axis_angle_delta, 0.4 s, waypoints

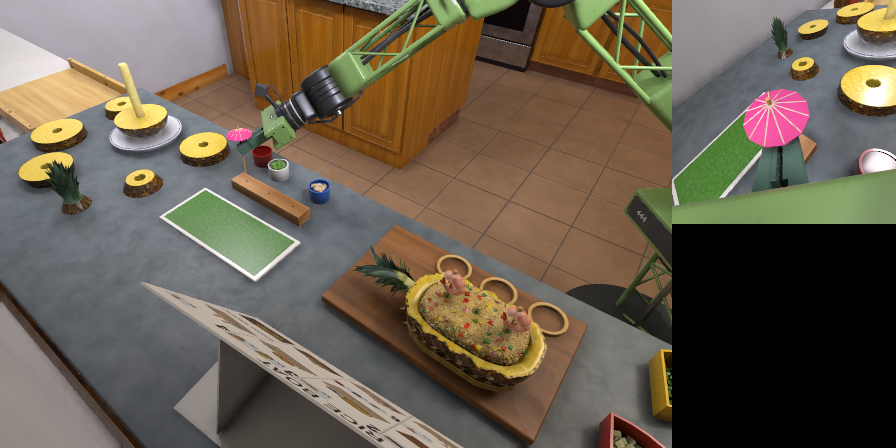R 1185 -128 112, 86 15 -49, 15 -99 -4, 2. Base. Camera 996 692 650, -3 -73 -69, -100 5 -1

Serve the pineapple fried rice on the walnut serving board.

position: -1.0 1.3 14.3; rotation: -0.15 -0.04 0.99 1.5; gripper: 0.0
base: 0.0 0.0 0.0
